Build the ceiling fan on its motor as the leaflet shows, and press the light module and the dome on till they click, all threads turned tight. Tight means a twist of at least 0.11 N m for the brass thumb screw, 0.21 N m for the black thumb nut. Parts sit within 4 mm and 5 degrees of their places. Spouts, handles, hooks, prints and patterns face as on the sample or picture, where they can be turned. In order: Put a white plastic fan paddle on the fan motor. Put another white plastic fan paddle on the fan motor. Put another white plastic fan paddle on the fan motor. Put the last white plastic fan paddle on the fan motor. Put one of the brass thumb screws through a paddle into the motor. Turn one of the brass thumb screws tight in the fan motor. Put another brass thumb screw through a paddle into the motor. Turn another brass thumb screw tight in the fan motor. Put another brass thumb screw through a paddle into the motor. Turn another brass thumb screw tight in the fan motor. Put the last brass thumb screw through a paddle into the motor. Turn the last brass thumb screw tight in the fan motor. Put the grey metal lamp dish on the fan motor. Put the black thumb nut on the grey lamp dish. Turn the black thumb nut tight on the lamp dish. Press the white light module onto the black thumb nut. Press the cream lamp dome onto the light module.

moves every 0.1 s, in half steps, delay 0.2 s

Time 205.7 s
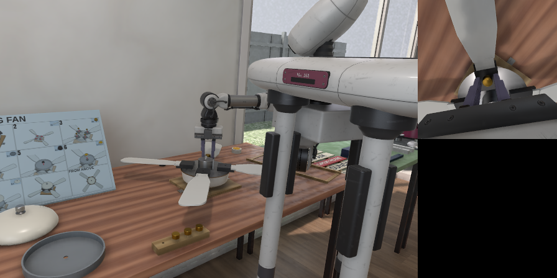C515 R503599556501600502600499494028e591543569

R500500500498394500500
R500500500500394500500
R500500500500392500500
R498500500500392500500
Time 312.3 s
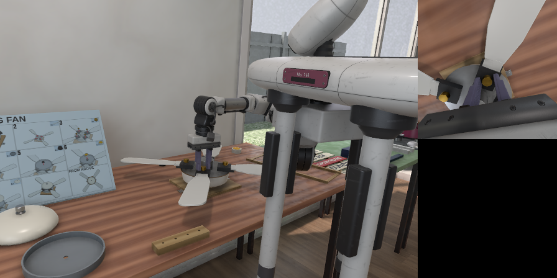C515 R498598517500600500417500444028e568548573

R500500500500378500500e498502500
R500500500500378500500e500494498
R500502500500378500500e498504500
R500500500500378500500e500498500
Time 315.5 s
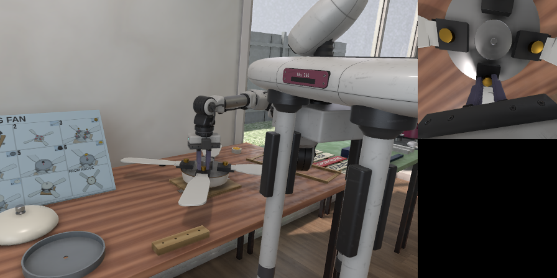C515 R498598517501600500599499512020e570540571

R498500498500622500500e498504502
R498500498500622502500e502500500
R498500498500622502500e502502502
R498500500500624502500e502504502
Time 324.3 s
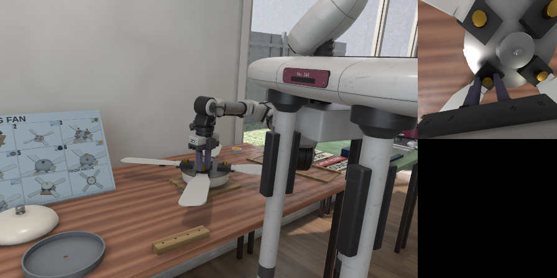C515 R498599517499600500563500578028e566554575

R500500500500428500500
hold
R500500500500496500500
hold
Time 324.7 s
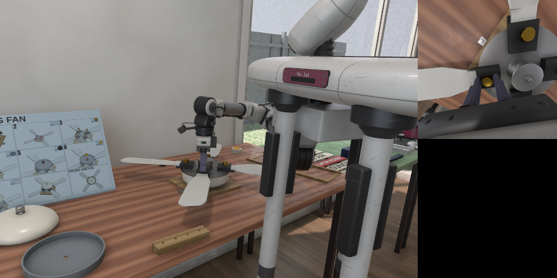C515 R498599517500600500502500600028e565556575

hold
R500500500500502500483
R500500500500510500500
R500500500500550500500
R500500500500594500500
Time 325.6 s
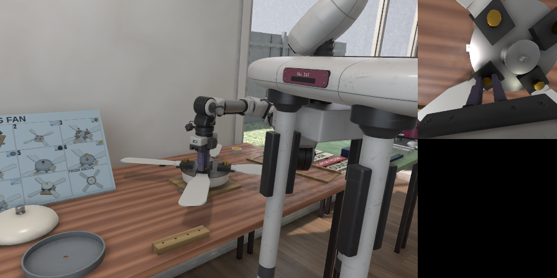C515 R498599517500600500564500577020e567550574

R500500500500620500500e504480492
R500500498500620500500e498500500
R500500498500622500500e498498498
R500500498500622500500e498502500
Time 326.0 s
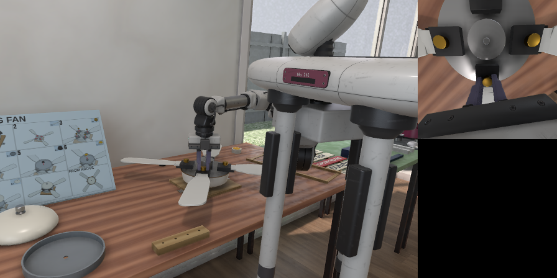C515 R498599517500600500600500498020e570540571

R498500498500622500500e500498500
R498500498500620500500e496502500
R498500498500620500500e498504502
R498500500500622500500e500500500
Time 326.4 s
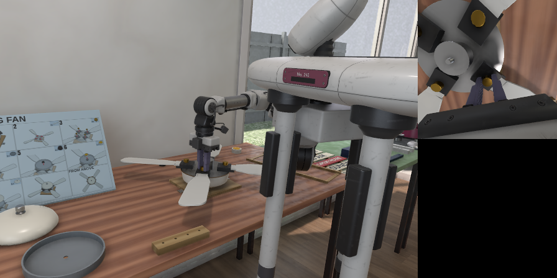C515 R498599517500600500561500421020e570540571

R498500500500622500500e498504502
R498500500500622500500e500498500
R498500500500620500500e500504502
R498500500500620500500e500500500
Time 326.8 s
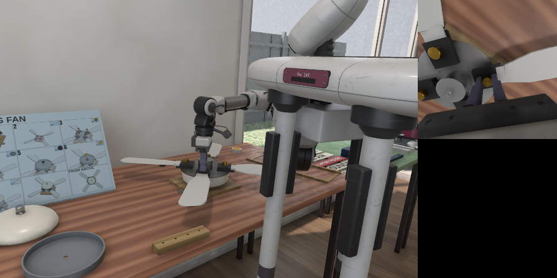C515 R498599517500600500477500403020e570540571

R498500500500622500500e500502500
R498500500500622500500e498504500
R498500500500622500500e500498498
R498500500502614500510
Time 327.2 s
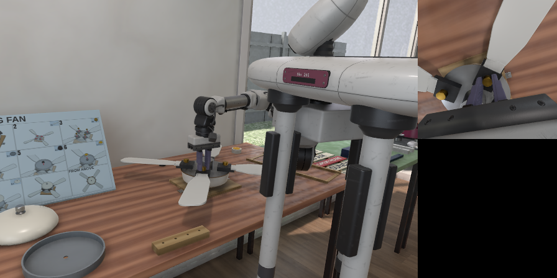C515 R498599517500600499410500457020e570540571

R498500500502574500508
R498500500500522500500
R500500500500458500500e495528512
R500500500500410500500
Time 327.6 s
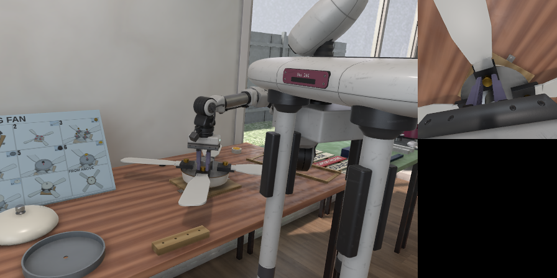C515 R498599517500600500402500520020e571536569

R500500500500388500500
R500500502500386500500
R500500500500386500500e483556515
R500500500500384500500
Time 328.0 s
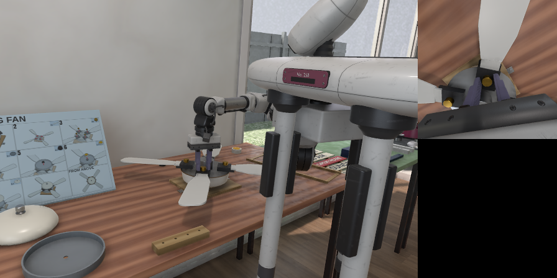C515 R498599517500600500409500458028e569544572

R500500500500384500500e488534507
R500500500500386500500e496510502
R500500500500386500500e500498500
R500500500500392500500e502494500
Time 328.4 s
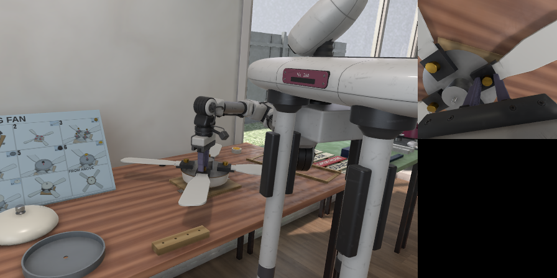C515 R498599517500600500471500404028e566554574

R500500500500432500500
R500500500500474500500
hold
hold
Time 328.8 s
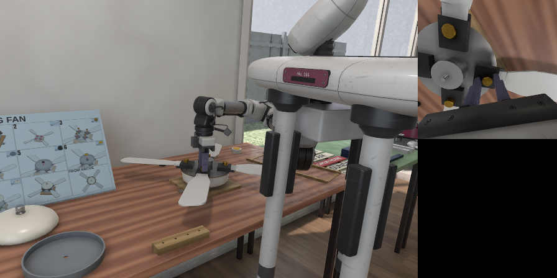C515 R498599517500600500531500405028e566553574

R500500500500502500472
R500500500500510500500
R500500500500546500500
R500500500500586500500
R500500500500600500500
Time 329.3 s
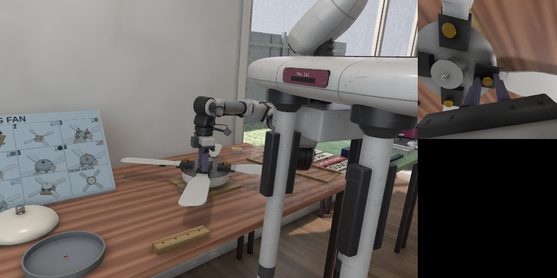C515 R498599517500600500530500404028e566553574

R500500500500596500500
R500500500500582500500
R500500500500566500500
R500500500500552500500
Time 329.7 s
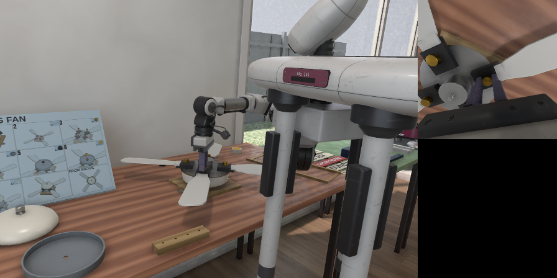C515 R498599517500600500466500406021e569544572

R500500498500540500500
R500500498500528500500e500500500
R500500498500520500500e494516504
R500500500500514500500e494522506
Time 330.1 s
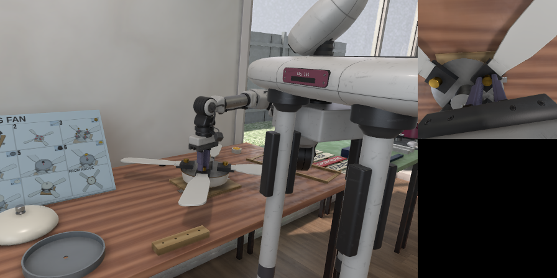C515 R498599517500600500432500427020e571538570

R500500500500510500500e494520506
Re496512504
hold
hold
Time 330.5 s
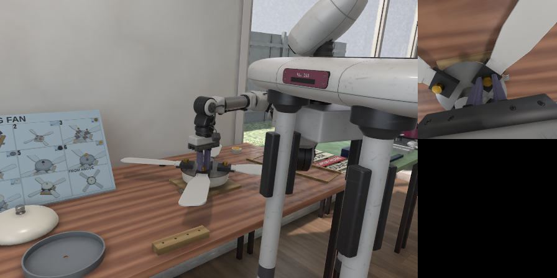C515 R498599517500600500425500434020e570542571

R498500500500502500510
hold
hold
R500500500
R500496500500500500492
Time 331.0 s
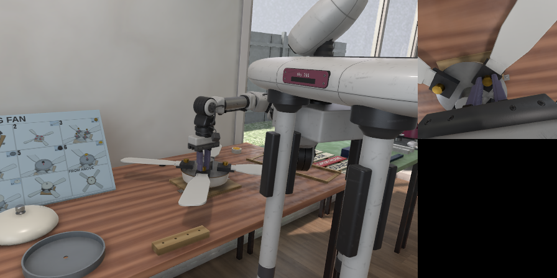C515 R498599517500600500424500435027e569542572

R500472498
R494450490
R472450465
R449462436500498500500e405484486
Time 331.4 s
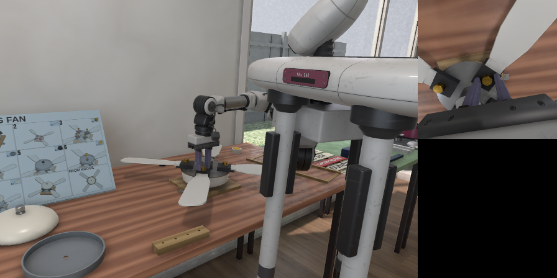C515 R498597517500600500424500435026e569541571

R434476419e377502483
R432490415500496500500e379496471
R432496413e386488459
R432498413e382510457
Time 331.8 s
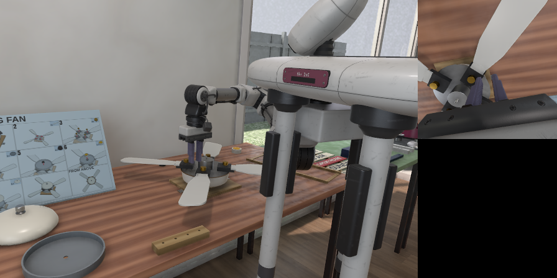C515 R489588505500600500424500435022e553538568

R432500413500498502500e388516451
R432502415500496500500e399502440
R432500413e411492434
R432500413498498502500e417496430
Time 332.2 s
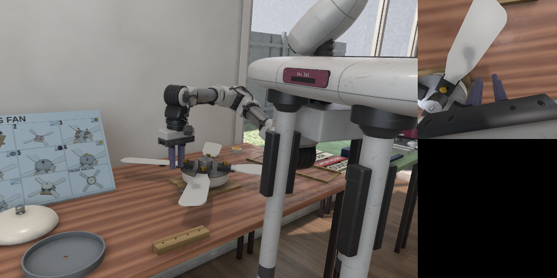C515 R474587487500600500426500433022e528538558

R432502415498496502500
R432500415
R432500413500498500500
R432502415500498502500
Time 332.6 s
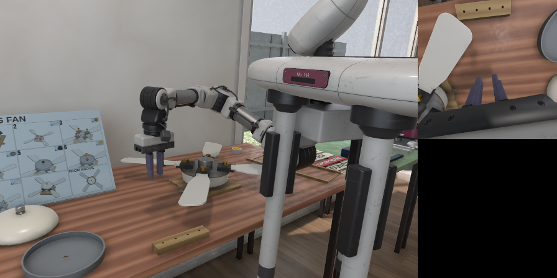C515 R460588468500600500427500431022e509537543

R432510415500496502500
R432518417
R436536421
R443554430500498502500
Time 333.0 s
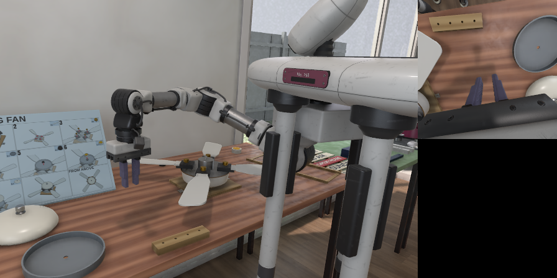C515 R445588450500600500429500430022e496538524

R456574448
R468586465
R483580485
R494560496498498500500
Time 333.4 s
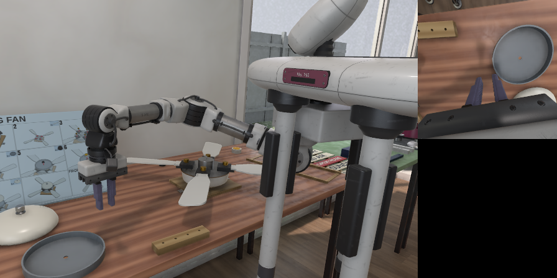C515 R434599435500600501430501429022e487544507

R500532500
R500510500
hold
hold
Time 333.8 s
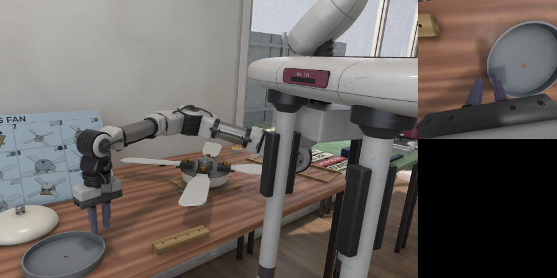C515 R431612433500600500430500428022e485551505

R498520498
R498538498
R498544498
R498536498
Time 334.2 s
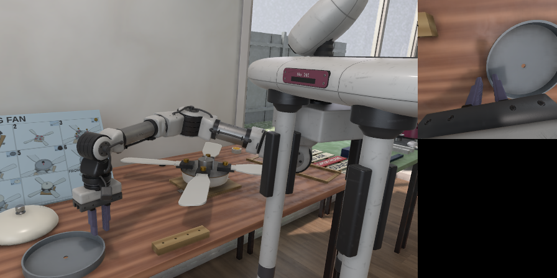C515 R431615432500600500430500428022e485552505

R500520498
R500508500
hold
R500500502500502500478
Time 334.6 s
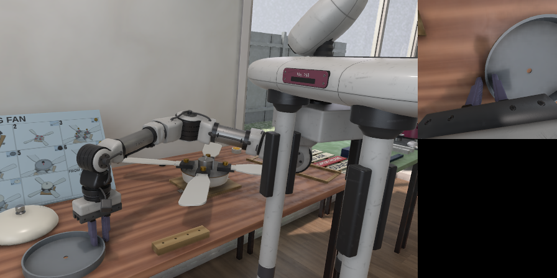C515 R431621432500600500430500428022e484555504

hold
hold
hold
hold
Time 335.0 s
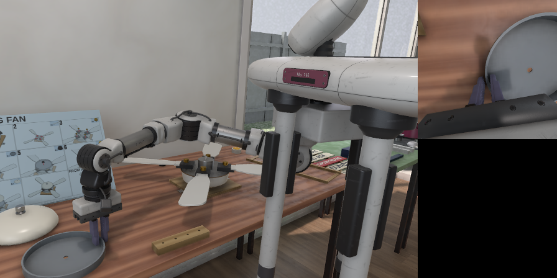C515 R431621432500600500430500429007e484555505

hold
hold
hold
R500472500
R500442500
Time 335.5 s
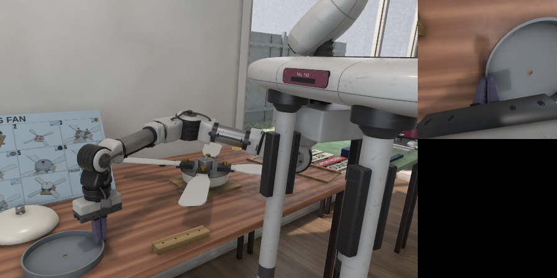C515 R431621432500600500430500429003e484555505

R502414502
R506398510
R515394521e517454519
R525398533
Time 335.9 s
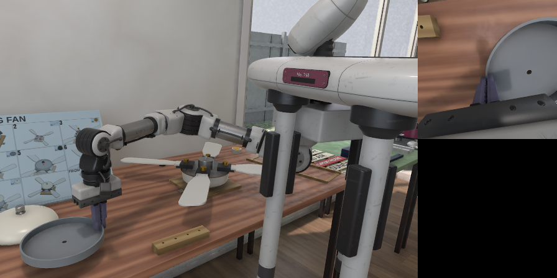C515 R431608433501600500430501429003e485550504

R536414550
R547432566
R556458578
R560478585
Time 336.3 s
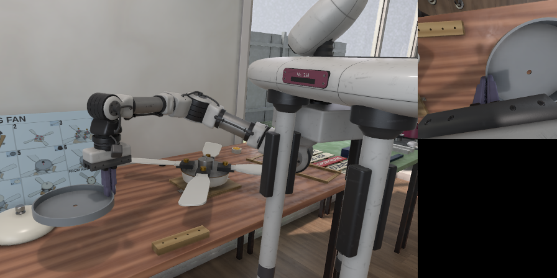C515 R438588441500600500430500429003e490540511

R564490589500500500500
R564496591
R564500589
R564502589e570508585
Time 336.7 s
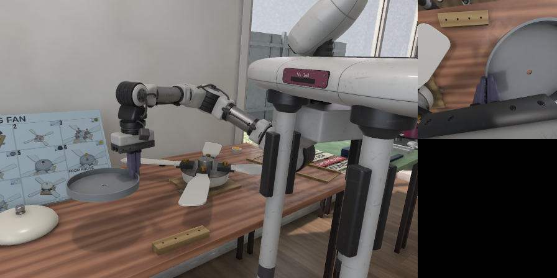C515 R451583459500600500430500429003e500535530

R564500589e576512583
R564500591e582512578
R564500589e587514574
R564500589
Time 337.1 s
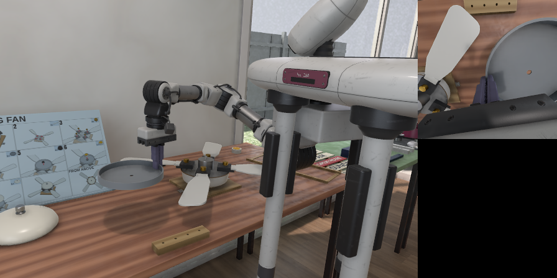C515 R464583478500600500430500429003e515536548

R564500589
R564500589
R564500589
R564500589e602536544
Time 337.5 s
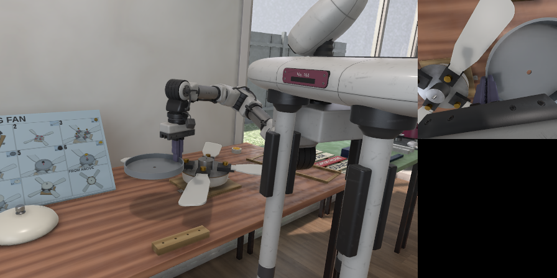C515 R478583497500600500430500429003e534539562

R564500589e616520533
R564502589e625502518
R566500589e625504510
R564500589e624498498
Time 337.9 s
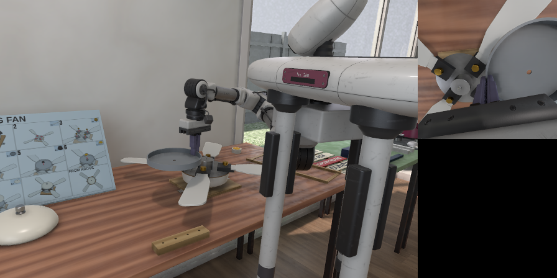C515 R492584516500600500430501429003e557544571

R562500589e618504493
R564502587e613502483
R562506585e607502477
R558510580e591510476
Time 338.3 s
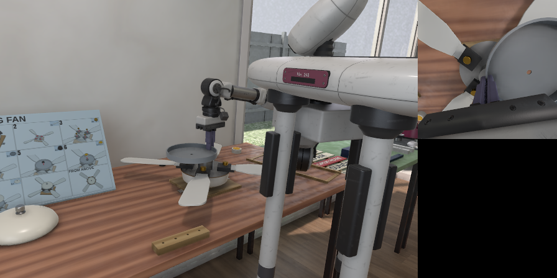C515 R506584535501600500430500429003e583544571

R543516560e569508479
R528520539e549494480
R513512519e525488487
R504504506
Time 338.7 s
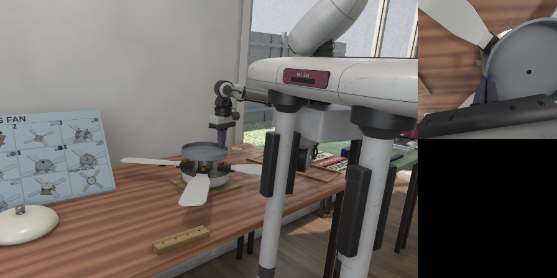C515 R516587550500600500430500429003e602545567

hold
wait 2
R498500500498500504500
R496504500496502504500
R498508500
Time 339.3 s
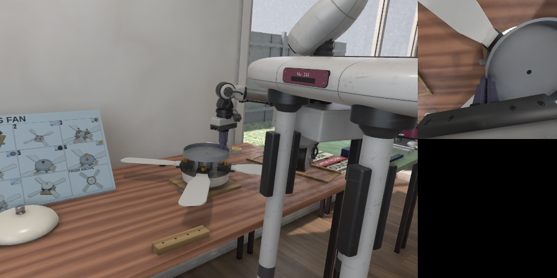C515 R518588552501600501430501429003e605543565

R498510500498500502500
R500510498
R500510498
R500510500
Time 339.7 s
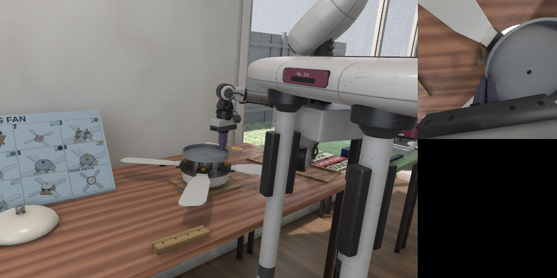C515 R517590552499600499429499429003e606545565

R500510500
R500510500
R500510500
R500510500
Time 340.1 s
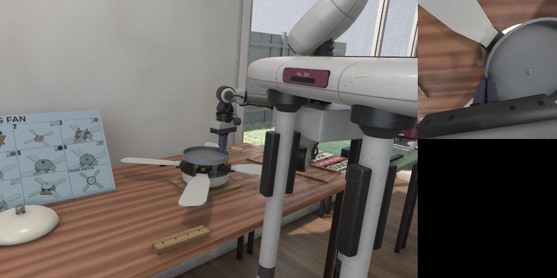C515 R517592552499600499429499429003e606546565

R500506500
R500498500
hold
hold
